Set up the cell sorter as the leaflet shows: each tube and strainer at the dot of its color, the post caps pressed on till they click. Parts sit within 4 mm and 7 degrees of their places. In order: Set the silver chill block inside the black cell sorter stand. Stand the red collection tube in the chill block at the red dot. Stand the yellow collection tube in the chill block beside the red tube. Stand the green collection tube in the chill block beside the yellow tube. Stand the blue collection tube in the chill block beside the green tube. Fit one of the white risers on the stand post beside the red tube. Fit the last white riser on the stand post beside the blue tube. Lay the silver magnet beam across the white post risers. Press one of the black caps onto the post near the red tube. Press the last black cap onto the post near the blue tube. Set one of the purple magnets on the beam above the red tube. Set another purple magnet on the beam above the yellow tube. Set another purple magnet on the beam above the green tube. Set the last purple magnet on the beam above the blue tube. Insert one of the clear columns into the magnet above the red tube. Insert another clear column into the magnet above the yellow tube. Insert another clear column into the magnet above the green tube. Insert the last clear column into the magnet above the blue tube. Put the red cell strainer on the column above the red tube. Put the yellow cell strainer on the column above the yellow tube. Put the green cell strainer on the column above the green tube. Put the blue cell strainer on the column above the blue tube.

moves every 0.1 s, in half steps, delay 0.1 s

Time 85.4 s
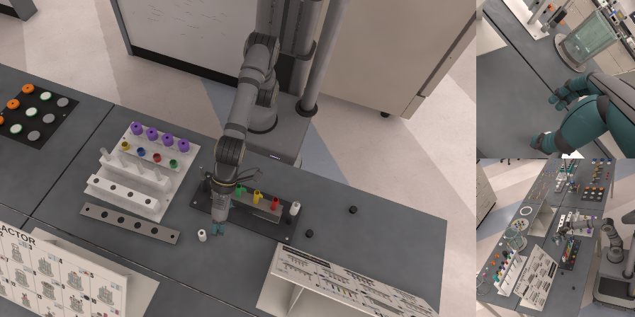C559 R492716326500600500471500404045t513511605i520568605m506568605e518660426

R437564489500508500500
R460552493
R481532497
R493516499500502500500
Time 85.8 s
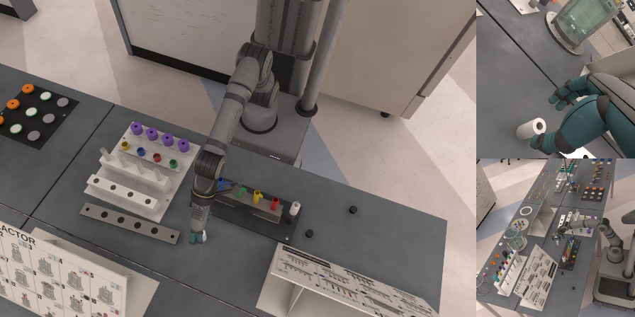C559 R480728323500600500465500406045t513511605i520568605m506568605e513663420

R498504501
hold
hold
hold
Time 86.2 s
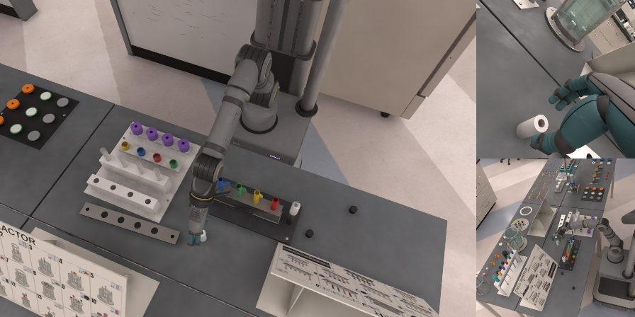C559 R479730323500600500465500407045t513511605i520568605m506568605e513663419

hold
hold
R500498500
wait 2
R500516500t500507500i500495500m500495500
R500530500
R500542500t500507500i500495500m500495500
R500538500t500505500i500495500m500495500
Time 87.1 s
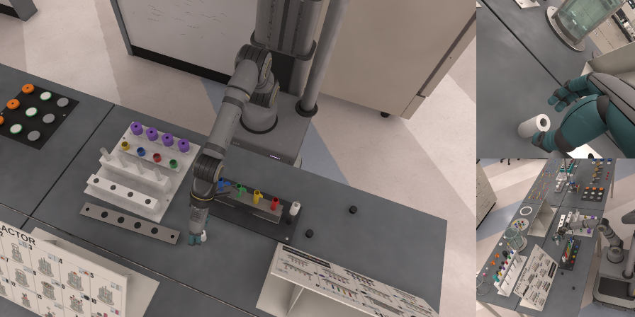C559 R479732323500600500465500406037t513515605i520565605m506565605e513663419

Rt500504500i500494500m500495500
R500512500t500505500i500494500m500495500
Rt500505500i500494500m500495500
Rt500505500i500494500m500495500
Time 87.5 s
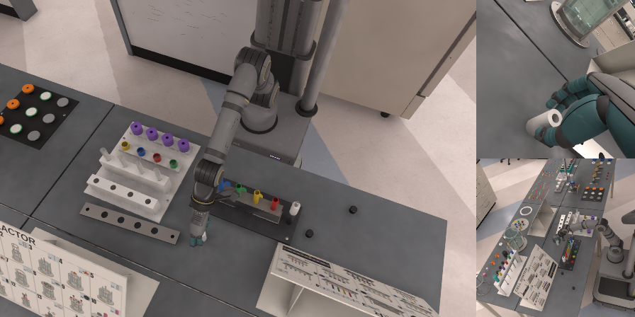C559 R479737323500600500465500406026t513520605i520558606m506559605e513664418

Rt500505500i500494500m500495500
Rt500505500i500494500m500495500
Rt500502499i500498499m500499500
Rt500507498i499497499m500498499
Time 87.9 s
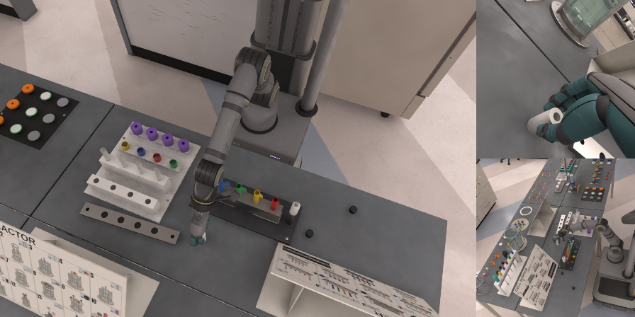C559 R479737323500600500465500406017t513524605i520553606m506554606e513664418

R498500501t501512496i499496498m499496498
Rt501514496i499494498m499495498
hold
Ri499493498m500494497
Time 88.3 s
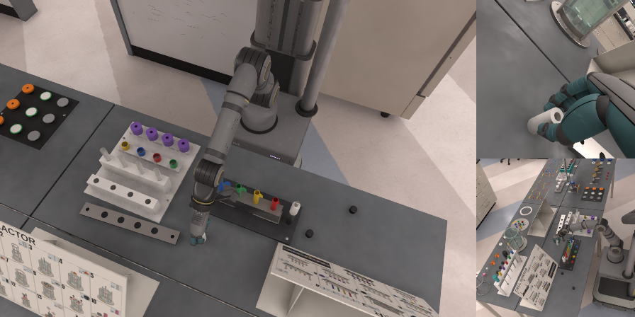C559 R479737323500600500465500406015t513526604i520552605m505554605e513664418

hold
Rm500494498
R499488503t501511497i498494499m500495499
R500466504t501510498i499495499
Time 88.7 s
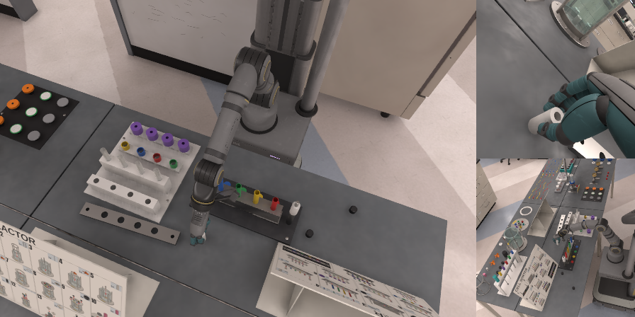C559 R479737323500600500465500406014t513526604i521552605m505554605e513664418

R499436513t501509497m500495498
R499410529500502500500i499495498m500496498
R498392548t500508497
R499382565500504500500t500508498
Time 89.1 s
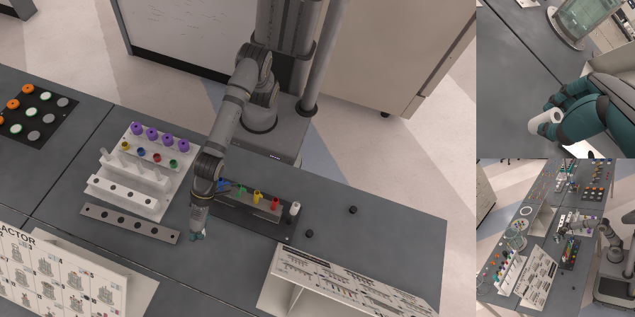C559 R479729325500600500464500407015t513526604i521552606m505554605e514662421

R497382577500506500500i499496499
R497384583t501508498
R498388590502506499500
R497392594502506499500
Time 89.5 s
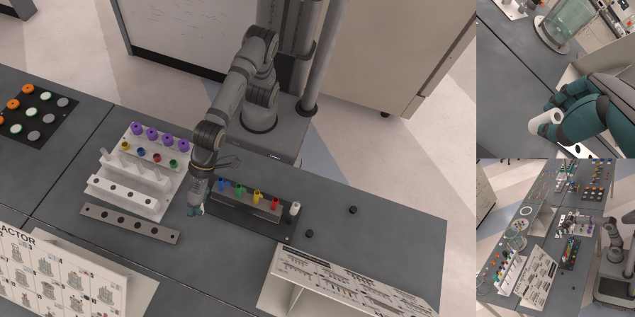C559 R479709337500600499462499408015t512525604i520552605m505554605e518658434

R497404598502506499500
R498418600502506499500
R497448588502506499500
R498484564
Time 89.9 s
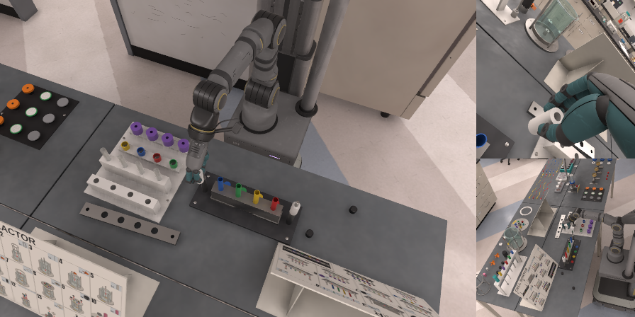C559 R479693353500600499459499409015t513525604i520552606m505554605e524656446

R497510536
hold
R498508505
Rm500497499
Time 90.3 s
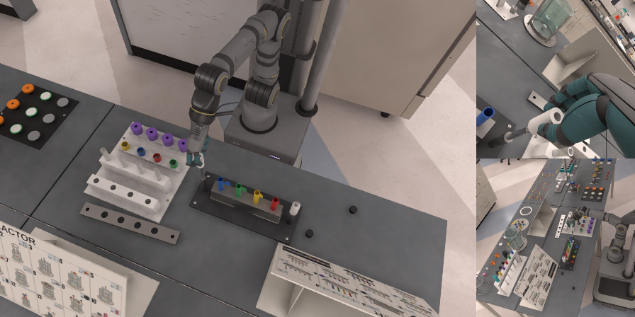C559 R479692361500600500457500410015t513525604i520552606m505554605e527656453

hold
hold
hold
R500504500497500499500
R500508500495500498500
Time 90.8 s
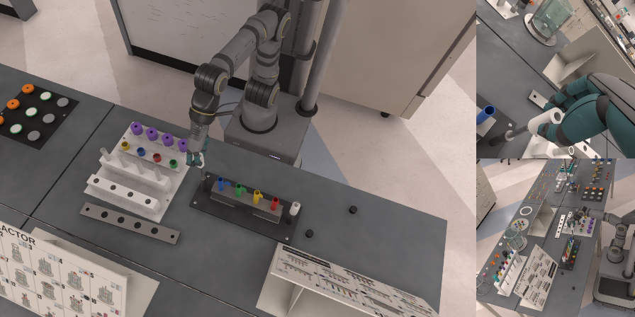C559 R479692361500600500457500410015t513525604i520552606m505554605e527656453

R500512500
R500512500
R498512501
R498510501
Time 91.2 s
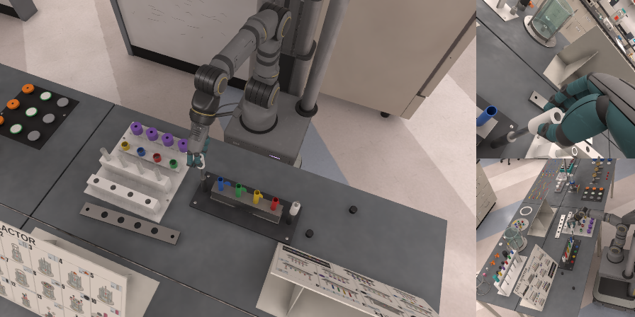C559 R479694361501600498457499410015t513525604i520552606m505554605e527656454

R497510499
R499510498
R499512498
R500510500
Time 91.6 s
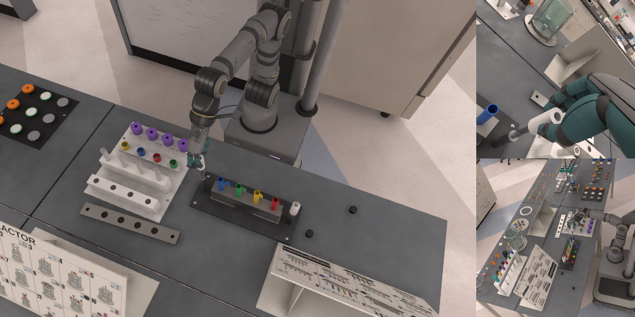C559 R479695361501600498457498410015t513525604i520552606m505554605e527656454

hold
R497502499
hold
hold
hold
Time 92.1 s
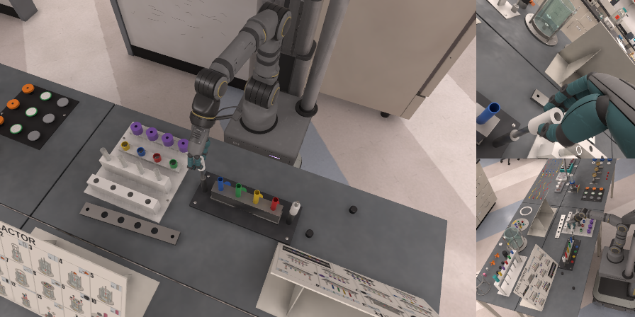C559 R479696361501600498457499410015t513525604i520552606m505554605e527656454

R500500500
R500506500
R500514500
R499526498
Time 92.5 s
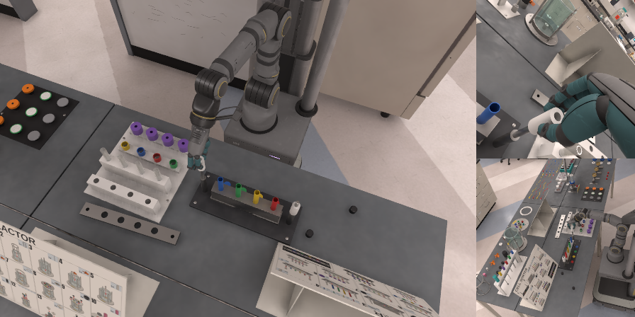C559 R479697362501600498457499410015t513525604i520552606m505554605e527656454

R497536499
R497546499
R498550501
R500550500
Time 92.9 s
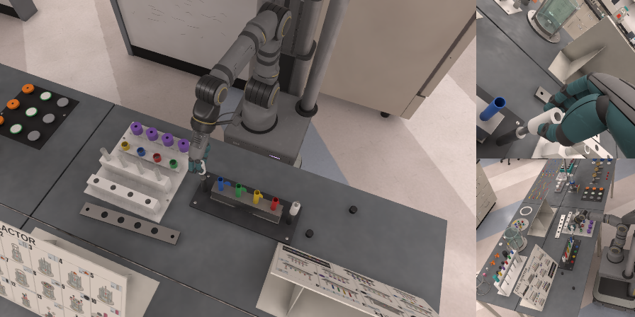C559 R479703361501600498457499410015t513525604i520552606m505554605e527656454

R499546498
R499540498
R499532498
R498520501
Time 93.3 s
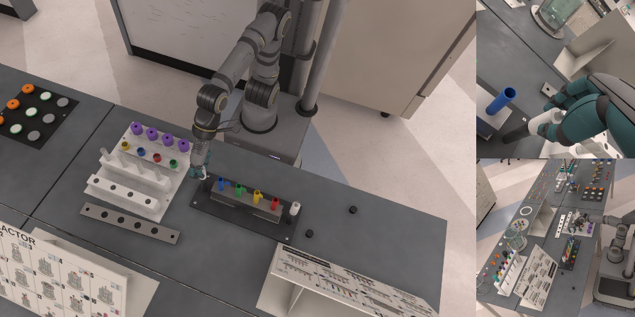C559 R479710361501600498457498410015t513525604i520552606m505554605e527656454

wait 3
Rt501505499m500498499
R499500498t500502500i500499500m500499500
Rt500499500i500501500m500501500
R499496498t500499500i500502500
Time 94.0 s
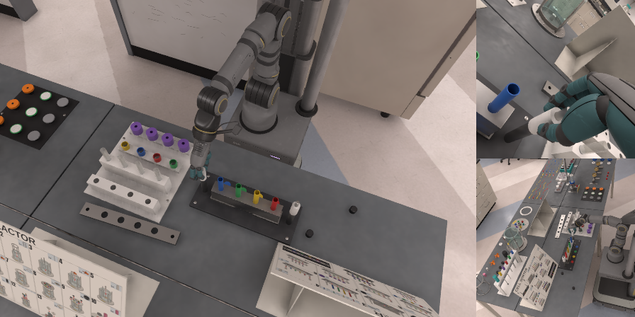C559 R479712362501600498457498410016t513525605i520552606m505554605e527656454

R499484498t500498500i500502500m500502500
R498470501t500498500i500503500m500503500
R498446501t500495500i500507500m500506500
R494430500t500490500i500512500m500511500
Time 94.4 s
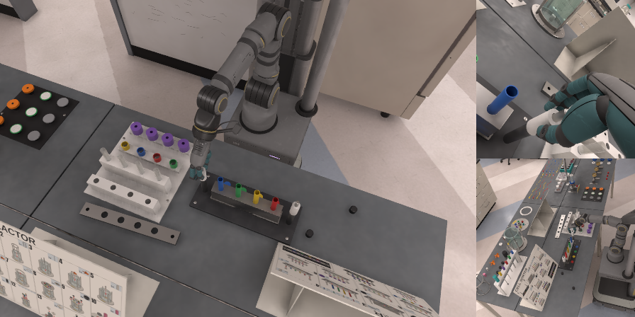C559 R479710361501600498457499410021t513523605i520555606m505557605e527656454

R473426487t500485500i500515500m500515500
R448438474500496500500t500486500i500514500m500513500
R416470454500494500500m500507500
R392498443500492500500
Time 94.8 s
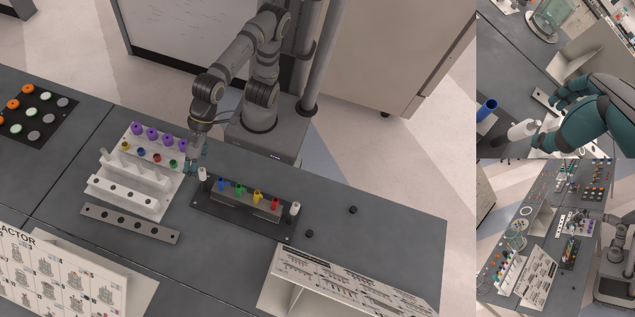C559 R476699360501600498458499409049t512509605i520570606m505571605e526656452

R378526435500490500500
R376544434501490502500
R377558438501490502500
R382566438501492502500
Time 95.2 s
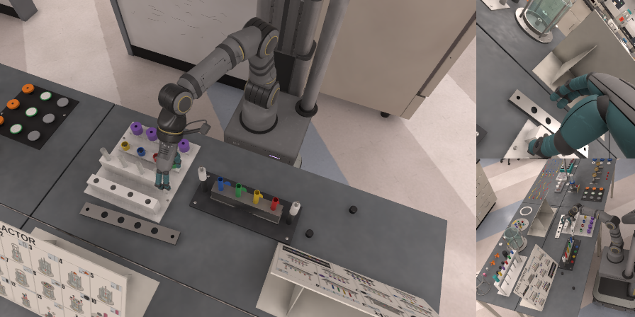C559 R457700350502600499463500407057t512505605i520574606m505573605e515658435

R385576441501492502500
R392584443499492503500
R401596448499492503500
R409604453498494501500
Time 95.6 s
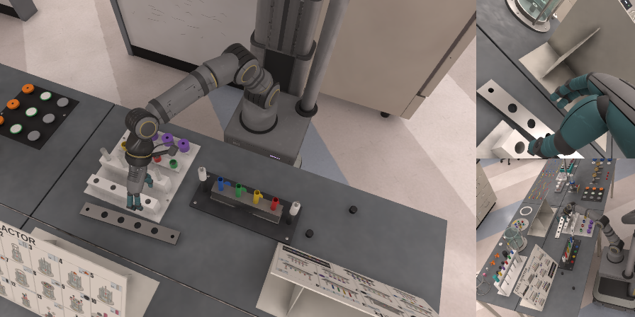C559 R439712341501600500467501405057t512505605i520574606m505573605e501667419

R427610463498496501500
R443608472
R465592484498498501500
R481570491
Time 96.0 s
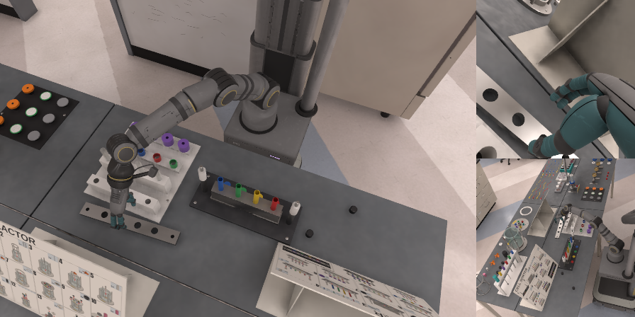C559 R425730334501600500471500404057t512505605i520574606m505573605e489680411

R492542497
hold
hold
hold
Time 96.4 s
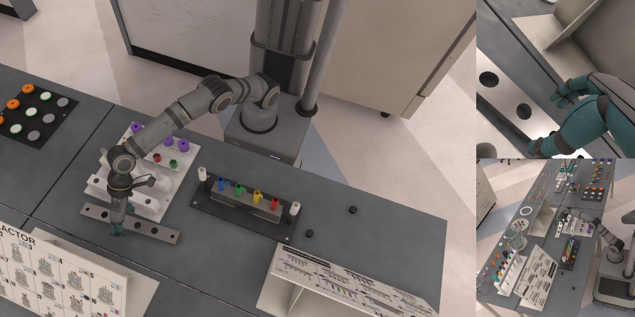C559 R423739333501600500471500404057t512505605i520574606m505573605e487684409

hold
R500508500
R501516502501500502500
R501522502
R501520502
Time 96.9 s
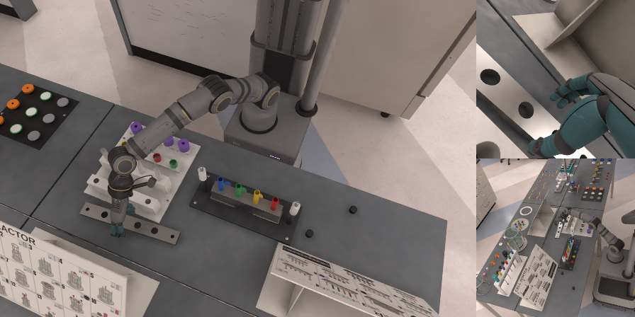C559 R423741333500600500471500404057t512505605i520574606m505573605e487684409

R500512500
hold
R500502500
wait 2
Rt500499500i497489500m498492501
Ri499494501m498495502
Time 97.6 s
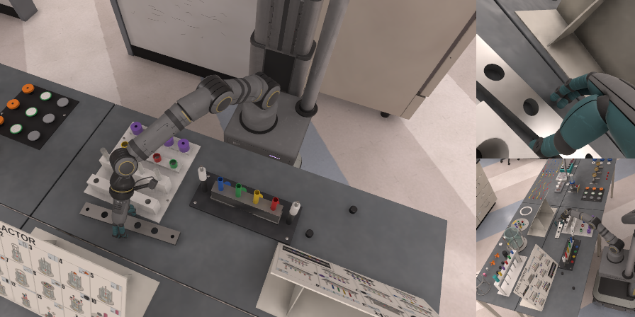C559 R423742333500600500471500404057t512505605i520574606m505573605e487684409

Rt501502500i500489500m498490499
Rt502513500i501489499m500489498
Ri500489498m500489497
Ri499489498m500491498
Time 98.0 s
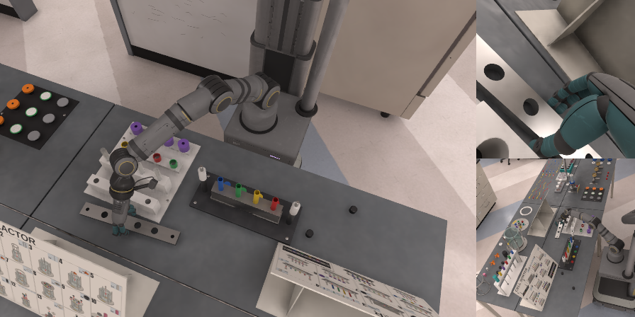C559 R423742333500600500471500404044t513506605i519562606m503563605e487684409

Ri499489497m500490497
Rm501490496
Ri499489497
Rt501510499i499489497m501494497
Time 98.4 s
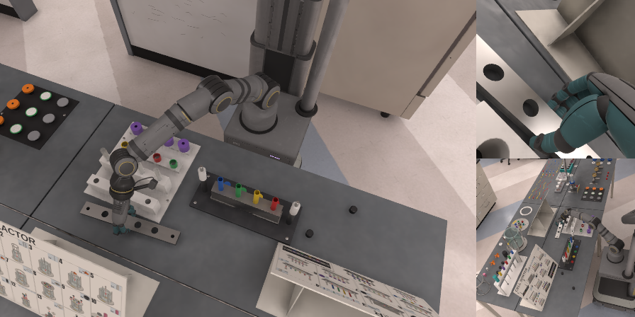C559 R423743333500600500471500404036t514508605i519556605m503556604e487684409

Rt501511499m500495498
Ri498490496
hold
hold
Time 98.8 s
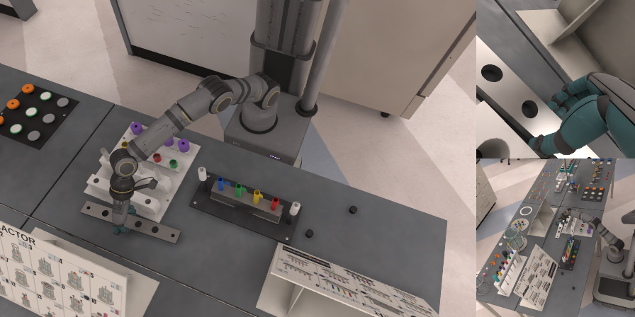C559 R423743333500600500471500404036t514507605i518554604m503555603e487684409

R500488500
R502474499
R513454499
R527438498
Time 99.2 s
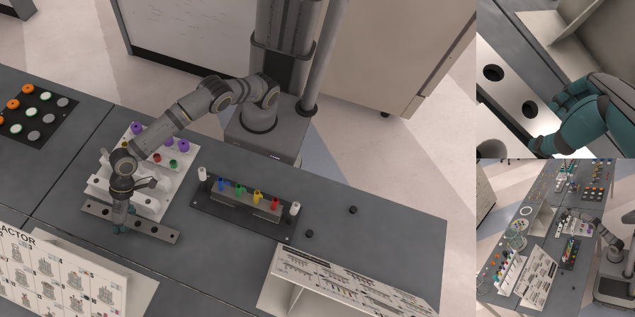C559 R423741333500600500471500404035t514506605i517554604m503554603e487684409

R549424497500502500500
R566418499
R589414500
R605412502500502500500
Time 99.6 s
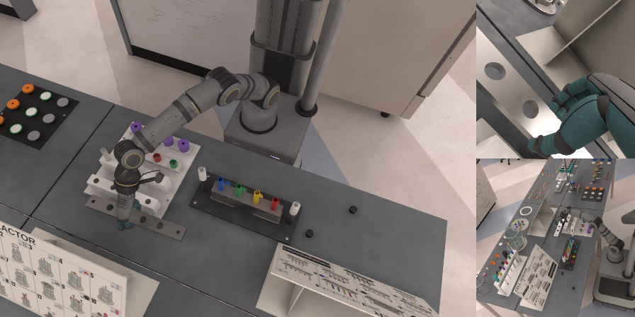C559 R431729332500600500470500405035t514506605i517554604m503554603e492677411

R616414504
R622416506502504499500
R625420509
R626424513502504499500
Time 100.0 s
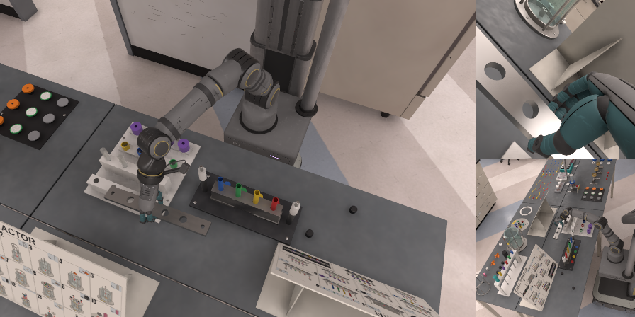C559 R450716333499600500469500405035t514506605i517554604m503554603e505666418

R631428518
R631432520500504500500
R631436524
R631440529502504499500
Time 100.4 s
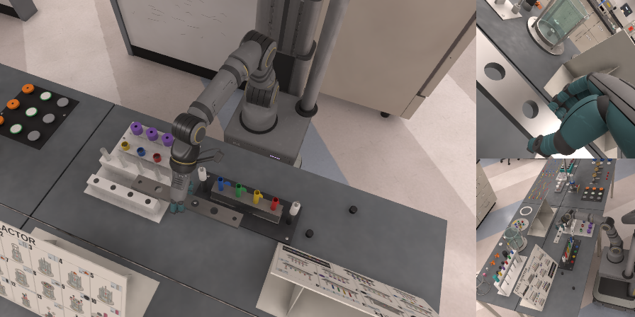C559 R472704335499600500467500406035t514506605i517554604m503554603e516659428

R630446533501504497500
R629452536
R619464538
R608476536502502499500
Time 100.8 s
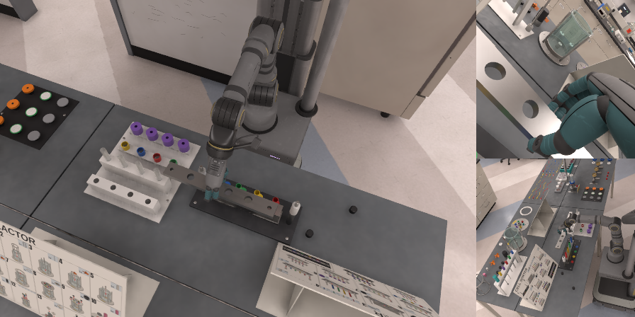C559 R494696341500600500465500406035t514506605i517554604m503554603e522656440

R586492532
R569506526502502499500
R544518517500502500500
R525522509
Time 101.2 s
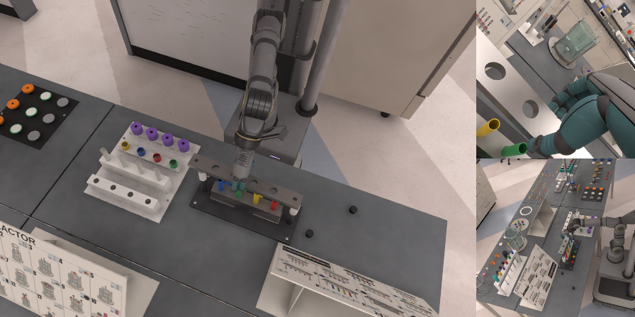C559 R508695346500600500464500407035t514506605i517554604m503554603e524656448

hold
hold
R500500500
R498498501502500499500
hold
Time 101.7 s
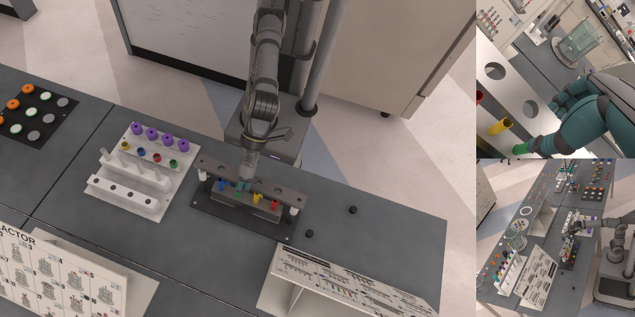C559 R511698347500600500463500407035t514506605i517554604m503554603e525656450

hold
R497498499
R499500498504496500500
R498504496512492502500
R498508494514490503500
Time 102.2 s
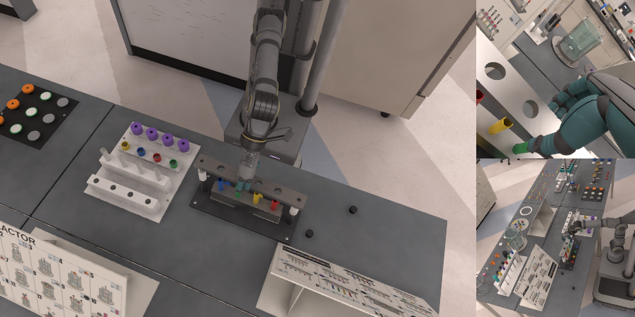C559 R511698347500600501464501407035t514506605i517554604m503554603e525656450

R498510496512492502500
R499508498
R498508501
R498508501
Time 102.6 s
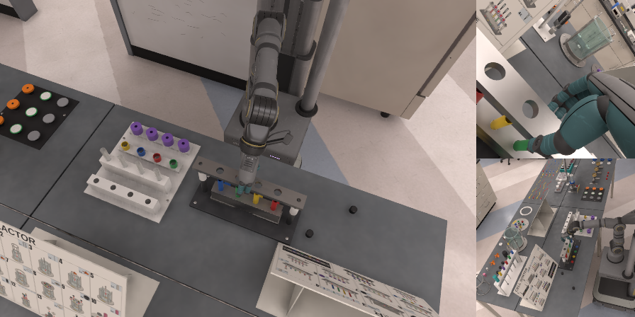C559 R510700346498600507468506405035t514506605i517554604m503554603e524656446

R497510499
R499510498
R500510500
R498512501
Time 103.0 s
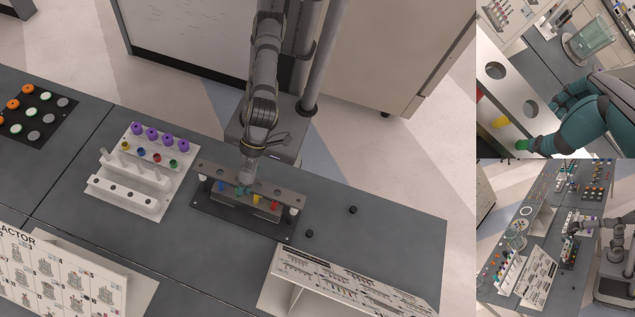C559 R510701346498600507468507405035t514506605i517554604m503554603e524656446

R498512501
R498512501
R497510499
R498512501
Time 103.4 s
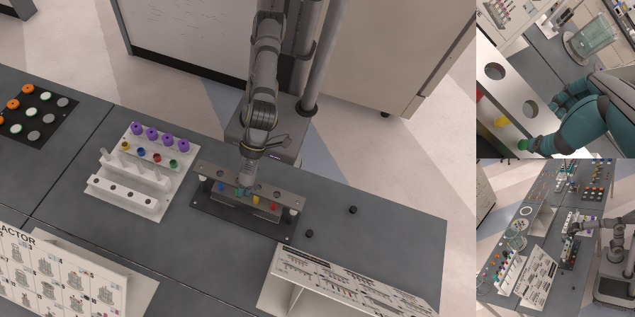C559 R510704346498600507468507405035t514506605i517554604m503554603e524656447

R498512501
R500510500
hold
hold
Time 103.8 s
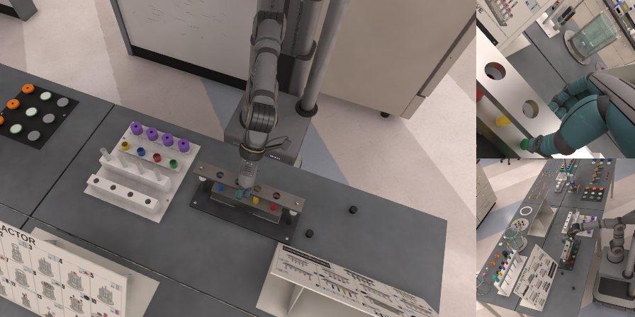C559 R510706346498600507468506405035t514506605i517554604m503554602e524656447

hold
Rt500507500i500496499m500498500
Rt500501500i500500501m500500501
R497500499t500499500i500501500m500501500
R497496499t500498500i500501500m500502500
R497484499t500498500i500502500m500502500
R504470498t500498500i500503500m500503500
R528456504498496501500t500495500i500513501m500513501
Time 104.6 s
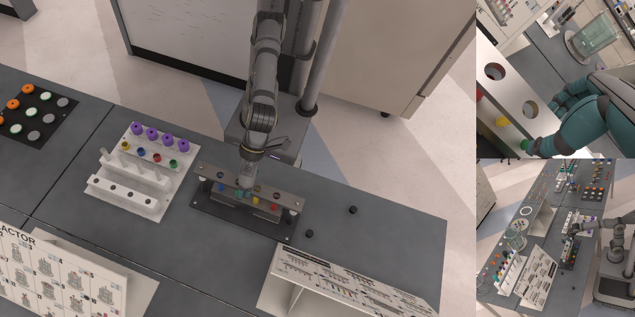C559 R510706346498600508468507405040t514503605i517556604m503556603e524656446

R557448511497490499500t499497500i501515501m501515502
R592452519497482499500t499500500i502513501m502513502
R618464523497478499500t499503500m502507501
R635482523499474498500t500505500
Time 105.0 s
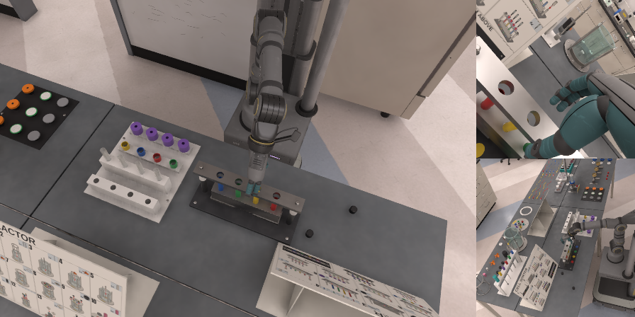C559 R518698348498600506472505404058t513500605i518570605m504570605e525656449

R642494520498474496500t500504500i501502500
R644506514498472496500m500501500
R642516509497474497500
R642526504497474497500
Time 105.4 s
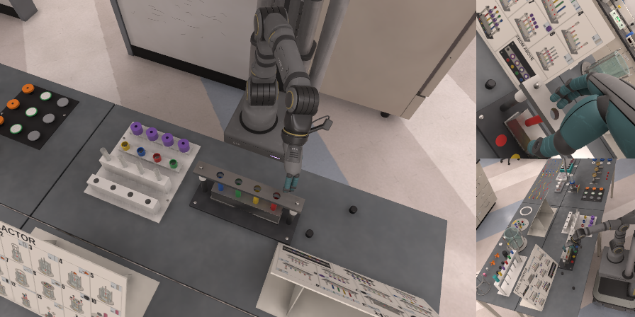C559 R541696351498600505487504401056t513504605i520573605m505573605e526656451

R639534501497474497500
R637544496497474497500
R631554492497474497500
R625568488497476497500
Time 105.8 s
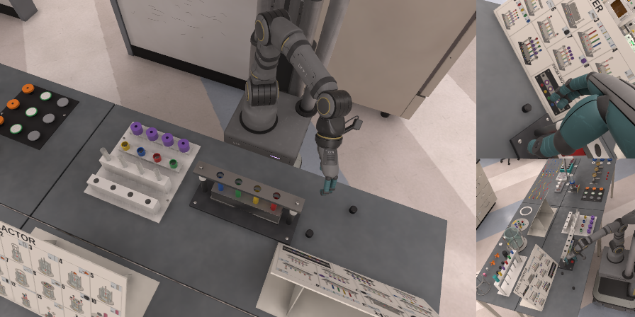C559 R565701351498600503502503400056t513504605i520574605m505573605e527656446

R617580485497478497500
R603596484498480496500
R589608485498482496500
R564614487
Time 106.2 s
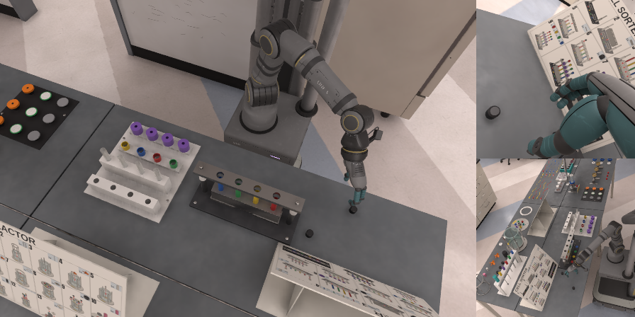C559 R585714349499600501515501401056t513504605i520574605m505573605e531657435

R544612491497492499500
R524594495
R512572497499496498500
R502542499
